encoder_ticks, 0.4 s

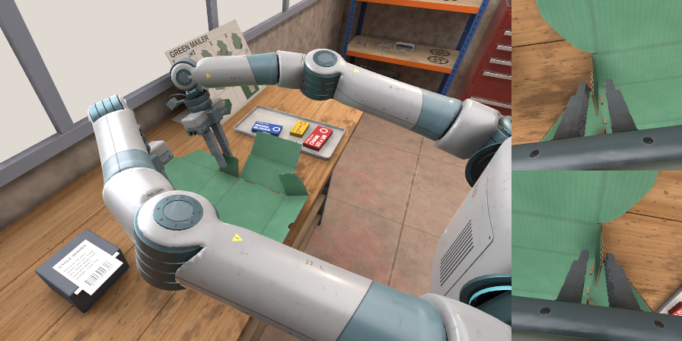R joints 101 5 -105 41 -60 107 -145, 698 -81 57, -37 -1 -93, 2 -100 0, 26. L joints 100 14 -100 48 115 -109 37, 697 148 57, -38 -1 -93, 2 -100 0, 26. Torso joints 558. Base. Camera 294 458 606, 37 -65 -66, -87 -49 0
3194,2103,857,2513,1362,3268,402,26,3183,2202,909,2591,3356,813,2464,26,558,0,0,2048

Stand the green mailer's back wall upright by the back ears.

3194,2100,856,2506,1361,3271,399,20,3184,2203,909,2595,3355,815,2467,20,558,0,0,2048
